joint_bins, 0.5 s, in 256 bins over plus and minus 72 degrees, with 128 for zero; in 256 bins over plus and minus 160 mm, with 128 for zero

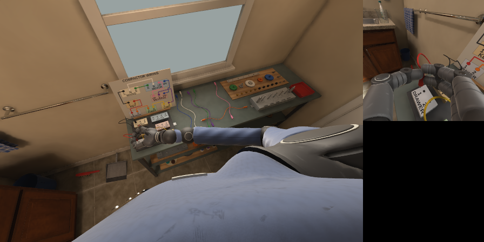R joints 19 38 -68 123 -5 -30 125, 539 139 986, 46 78 -42, 86 -51 1, 0, tips 0 -12 160, 15 4 158, -15 10 161. Torso joints 933. Base. Head -19 58. Camera 120 -29 1733, 49 -17 -85, -33 -94 0

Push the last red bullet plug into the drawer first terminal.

129 127 128 120 126 138 127 0 128 122 134 128 133 132 128 133 132 128 128 128 128 128 128
